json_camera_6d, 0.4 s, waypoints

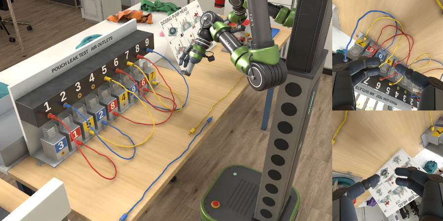R 295 -388 1792, -42 57 71, -88 -7 -47, 28, tips 0 -23 129, 12 22 130, -12 22 130. L 67 -174 1503, -49 51 71, -5 79 -61, 28, tips 0 23 130, 12 -22 131, -12 -22 131. Base. Camera 971, -2 -81 -58
{"right": {"position": [0.295, -0.388, 1.792], "rotation": [0.216, 0.818, -0.533, -0.882, -0.071, -0.466], "gripper": 0.028, "thumb": [0.000, -0.023, 0.129], "index": [0.012, 0.022, 0.130], "middle": [-0.012, 0.022, 0.130]}, "left": {"position": [0.067, -0.174, 1.503], "rotation": [0.871, 0.336, 0.357, -0.053, 0.789, -0.612], "gripper": 0.028, "thumb": [0.000, 0.023, 0.130], "index": [0.012, -0.022, 0.131], "middle": [-0.012, -0.022, 0.131]}, "base": [0.000, 0.000, 0.000]}

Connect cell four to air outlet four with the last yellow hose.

{"right": {"position": [0.359, -0.340, 1.843], "rotation": [-0.163, 0.810, -0.564, -0.957, -0.268, -0.108], "gripper": 0.028, "thumb": [0.000, -0.024, 0.129], "index": [0.012, 0.022, 0.130], "middle": [-0.012, 0.022, 0.130]}, "left": {"position": [0.088, -0.086, 1.500], "rotation": [0.784, 0.022, 0.620, 0.385, 0.767, -0.514], "gripper": 0.028, "thumb": [0.000, 0.023, 0.130], "index": [0.012, -0.023, 0.131], "middle": [-0.012, -0.022, 0.131]}, "base": [0.000, 0.000, 0.000]}
